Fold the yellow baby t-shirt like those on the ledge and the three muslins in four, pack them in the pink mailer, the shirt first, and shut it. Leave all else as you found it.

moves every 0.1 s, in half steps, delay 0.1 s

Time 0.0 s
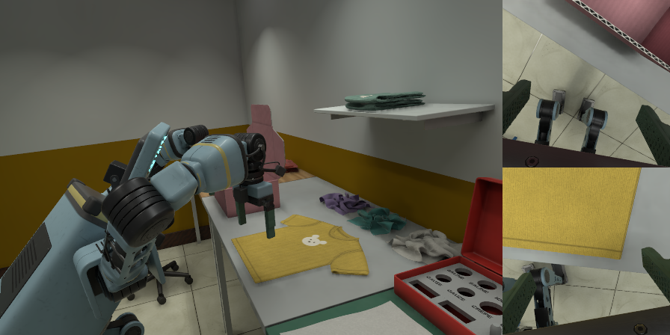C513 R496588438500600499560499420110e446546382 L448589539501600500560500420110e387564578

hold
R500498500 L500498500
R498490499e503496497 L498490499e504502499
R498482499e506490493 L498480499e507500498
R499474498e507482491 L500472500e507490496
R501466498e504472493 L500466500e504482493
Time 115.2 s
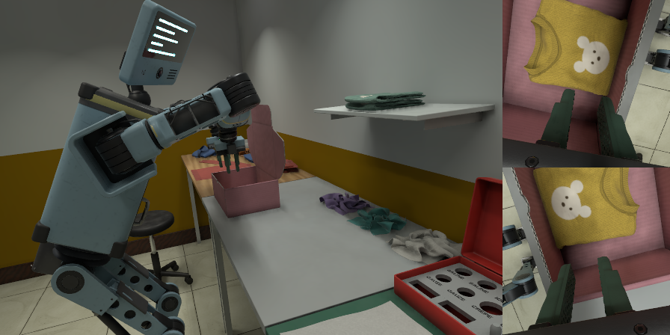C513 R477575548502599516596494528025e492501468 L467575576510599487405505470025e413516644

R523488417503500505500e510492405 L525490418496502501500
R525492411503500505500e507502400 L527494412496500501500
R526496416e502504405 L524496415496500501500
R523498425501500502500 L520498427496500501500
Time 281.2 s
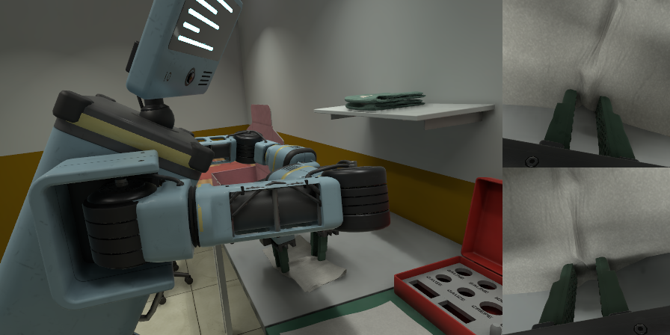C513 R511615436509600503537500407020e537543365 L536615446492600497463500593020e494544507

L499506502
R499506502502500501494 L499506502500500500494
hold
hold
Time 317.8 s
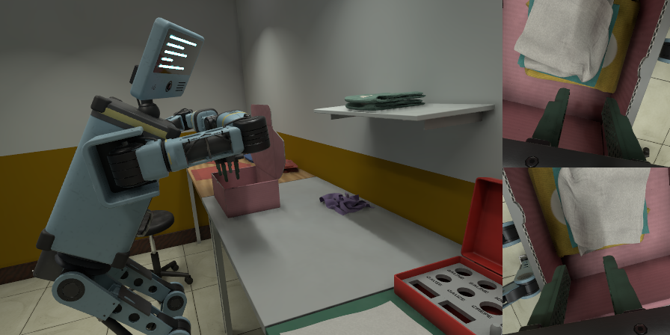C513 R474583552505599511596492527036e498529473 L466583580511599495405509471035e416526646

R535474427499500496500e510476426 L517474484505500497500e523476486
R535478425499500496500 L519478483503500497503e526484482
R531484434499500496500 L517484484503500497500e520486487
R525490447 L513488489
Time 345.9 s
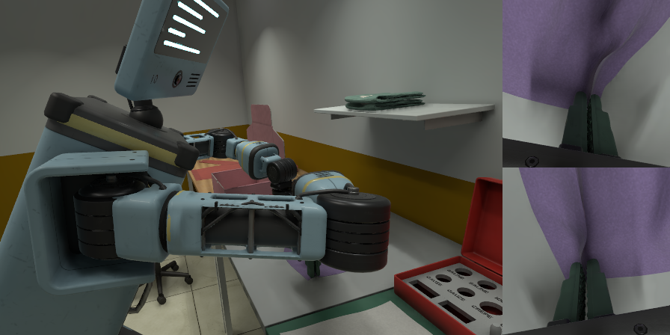C513 R529615426501600501595499532005e530548349 L519615480500600500404500471002e468543537

R499484498 L494484498499502502500
R496472499500502500495 L493472496
R492466498500504500500 L489464495500502500500
R491460495 L485460494
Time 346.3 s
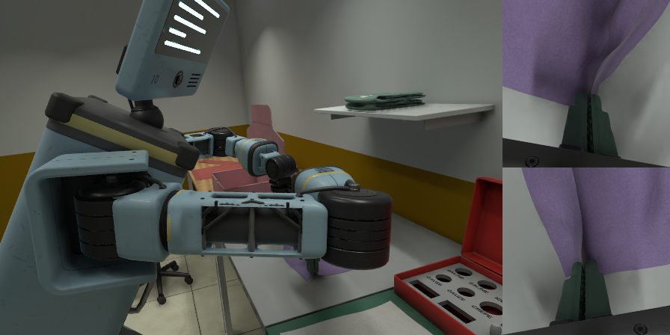C513 R528611425500600500595500531002e530546348 L517611479500600500404500472002e468542537

R489456495499504502500e502472494 L484456491502502501500
R485452494499504502500 L480450490502504501500
R481448493500504500500 L474448489500504500500e492466506
R477442492500502500500 L470442488
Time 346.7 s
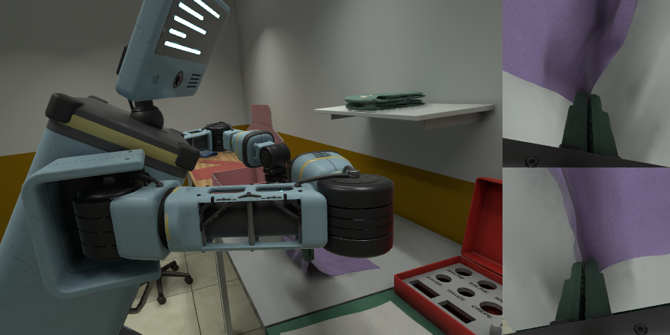C513 R526601424499600500596501528002e531541347 L513601477500600500403500474002e467537538

R472438488 L464440486
R465436484 L455436481499498502500
R460432481 L450432480
R454432479500498500500 L448432479502498501500
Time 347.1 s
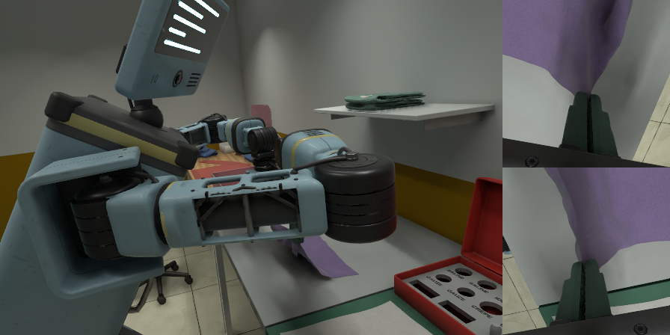C513 R519588421500600501596500527002e530534345 L505588473500600500404500474002e465530540

R453434481 L448436479502496501500
R455438481498498501500e493458494 L450440480e489458501
R459444484 L455446483
R464450486 L460450487
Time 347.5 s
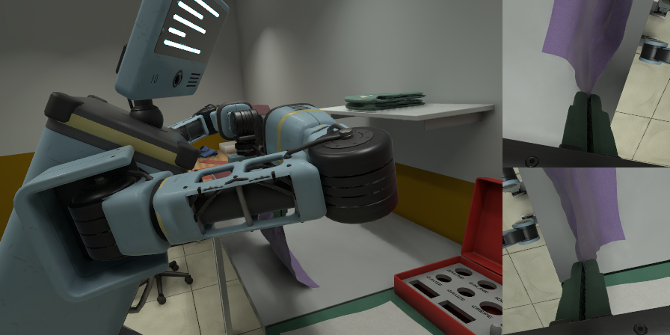C513 R509574417500600500596500528002e529526342 L494574469500600500404500472002e463522540

R468456489 L466456488
R472462490 L472462490
R475466491 L475466491
R477470492 L479470492
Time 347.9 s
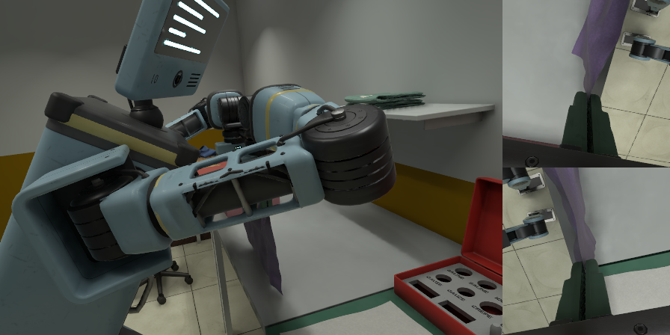C513 R503564414499600500596501528002e528520342 L487564466500600500404500472002e461516539

R479474494 L481476495
R483480495 L485480496
R488484497 L488484497
R494492498 L492492498
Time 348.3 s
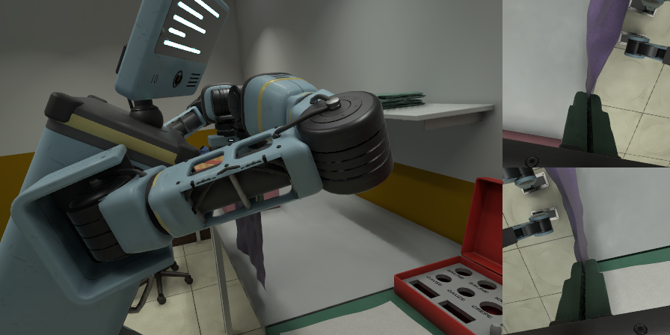C513 R499559413499600500596501528002e527516342 L483559465500600500404500472002e460513539

R498498499 L498498499
hold
hold
hold
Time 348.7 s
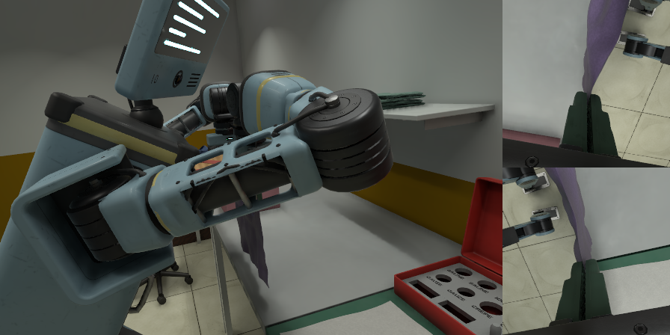C513 R498558413499600500596501528002e527516342 L482558465499600500404499472002e460512539

R506510502 L506508502
R512520503 L512518503
R519526505 L517526505
R523528506e503514497 L523528506
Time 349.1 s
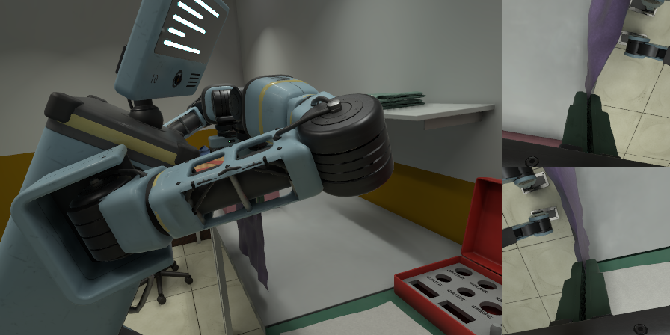C513 R500561413499600500596501529002e527517342 L484561465499600500404499472002e460513539

R527530508e504514495 L527530508e504514501
R531528509 L531530509
R537528510 L537528510
R544528514 L544526512
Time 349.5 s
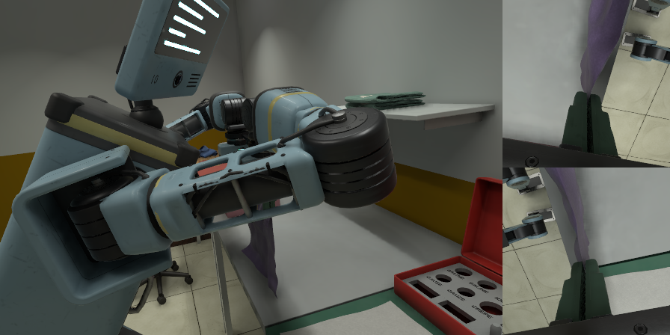C513 R506567415499600500596501528002e528521342 L490567467499600500404499472002e461517539

R550528516 L550526514
R554528515 L552528514
R556534516502500499500 L554534515
R555540517 L556538516e512520495
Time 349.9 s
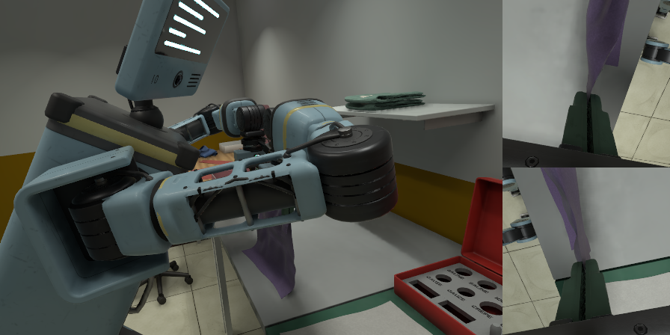C513 R517574418499600500596501528002e529526342 L501574471499600500404499472002e464522539

R555544517e504520509 L558544516e512518493
R557548518 L558548516
R557550518 L558550516
R557554518 L558552514498498499500
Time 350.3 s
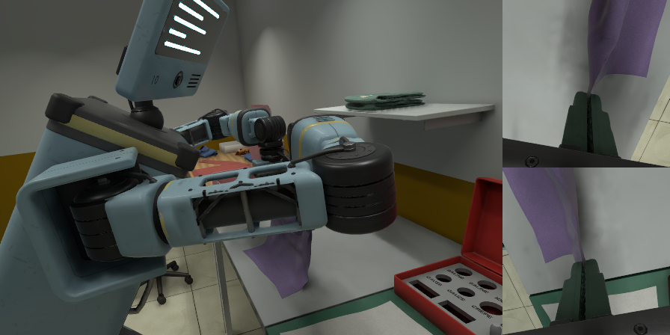C513 R529584422499600500596501529002e530531344 L513584474499600500404499472002e467526537

R556550516 L556550516
R556548516 L554548515
R553544517 L552544514
R550542514e502516523 L552542514e518516480
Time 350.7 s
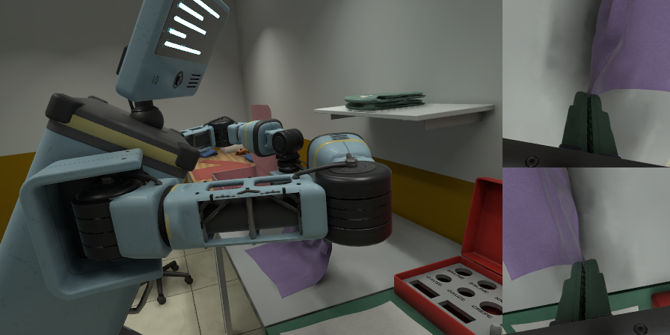C513 R541595426499600500596501529002e531537348 L525594478499600500404499471002e471533534

R546538515e501512525 L548538513
R544534512 L544532512
R540532511 L540530511
R537526510 L537526510
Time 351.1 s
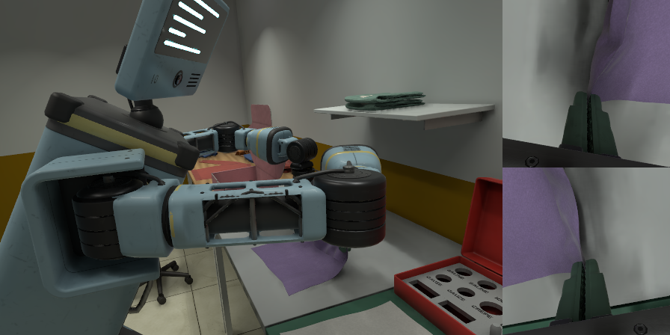C513 R551603429499600500596501529002e531541354 L535602481499600500404499471002e475537529

R530522511 L531522509
R525518509 L525518507
R515510504 L515510504
hold
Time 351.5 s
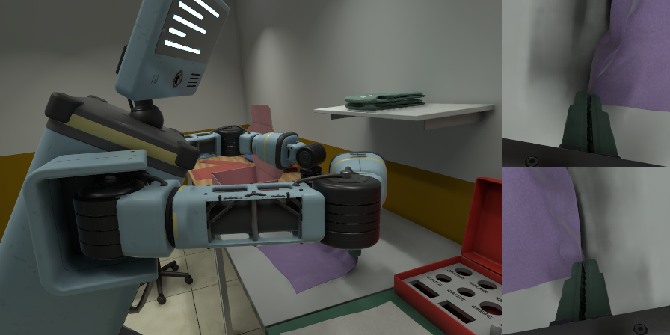C513 R557607431499600500596501529002e531544358 L542607483500600500404500471002e478540526

hold
hold
R498498499
R494492498 L496492499
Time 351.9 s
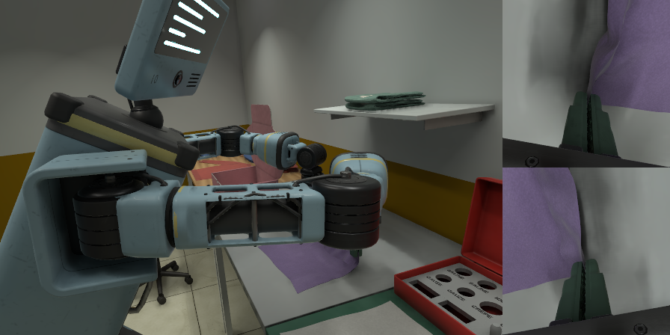C513 R557607431499600500596501529002e531544358 L542607483500600500404500471002e478541525

R490484497 L490484497
R487478496 L487478494
R485478496500498500500 L485476494500498500500
R483478493 L483478495
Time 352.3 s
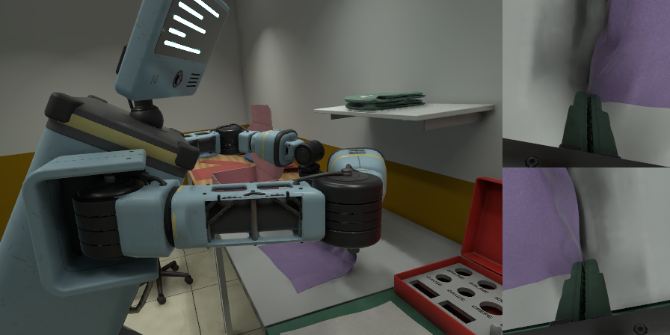C513 R555603430500600500596500529002e531543357 L540603482500600500404500471002e477539527

R481478493 L479480494
R477482492500498500500 L475482491500498500500
R475488491499496502500e500488485 L472486490500496500500e490486512
R476492489499496502500 L468492489e490488512
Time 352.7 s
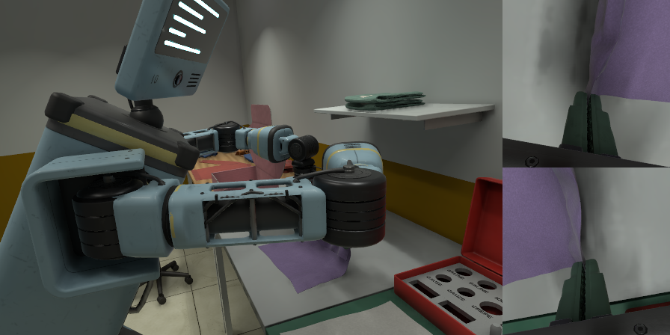C513 R551599428500600500595500530002e531541354 L535599480500600500405500470002e476537529

R474492489500496500500 L464494486499496502500e488490513
R472494488500496500500 L461494485
R472496488500496500500 L457494484500496500500
R473500486 L457500484
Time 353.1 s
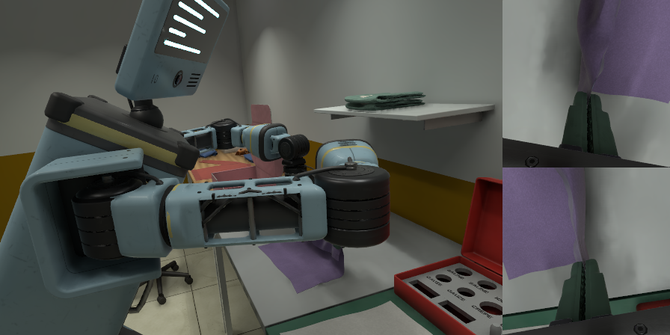C513 R545598426499600500594501533002e531539350 L527598477500600500406500467002e473535532

R473504486500498500500 L457504484500498500500
R473510486 L457510482
R471516486 L457516482
R469520485 L457520484
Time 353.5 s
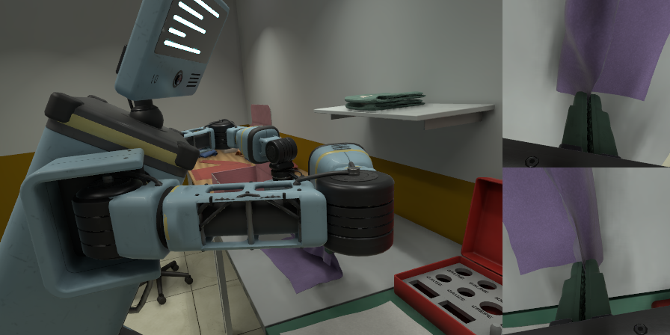C513 R539599423499600500594500534002e531540346 L518599473500600500406500466002e471535534

R468524487 L456524486
R464528488 L458528486e494508507
R461532489 L461532489
R471532492 L473532492
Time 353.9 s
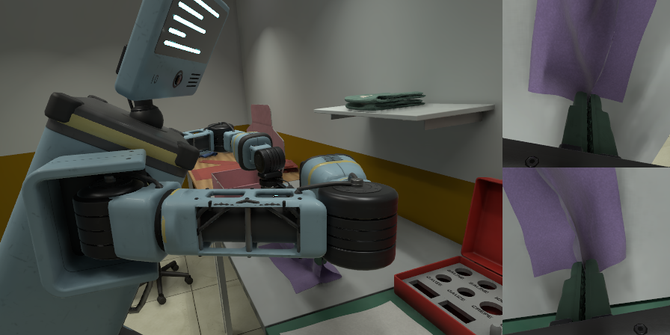C513 R532605420500600500594500535002e530543343 L508604470500600500406500466002e469538536

R485532496 L485532496
R496528499e500506500 L496526499
R502524501 L504522501
R506518502 L506520502
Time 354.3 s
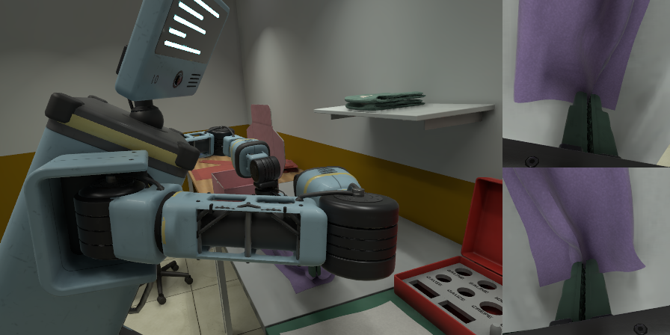C513 R529611419499600500594501535002e530546342 L506611469500600500406500466002e469541536

R508514502 L506518502
R508512502 L506514502
R506510502 L506510502
R504508501 L506508502
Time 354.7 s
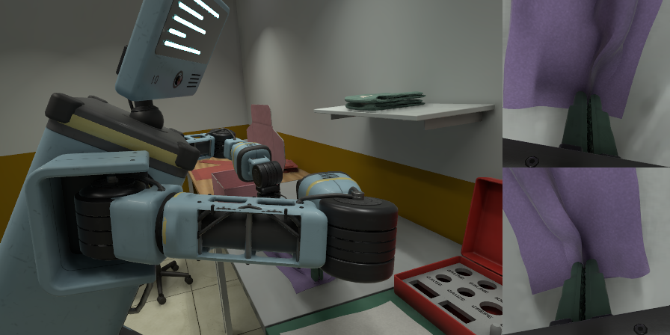C513 R530614419499600500594501535002e530547343 L507614470499600500406500466002e469543536

R504506501 L506506502
L502504501
hold
hold
R500504500500498500500 L502504501
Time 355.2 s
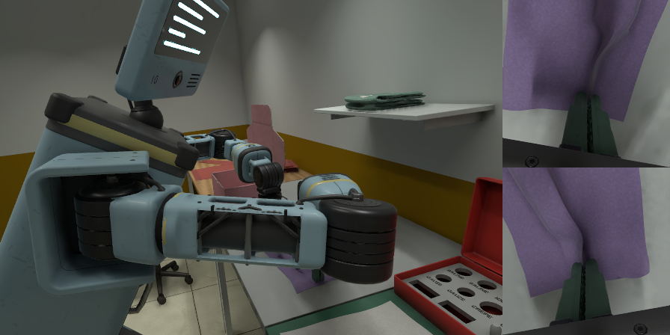C513 R530615420499600500594501535002e530548343 L508615470500600500406500466002e470544535

R500504500500496500510 L500504500499500502510
R498504499500496500507 L498504499499500502507
R496504499500498500509 L495504496500500500509
R493504496
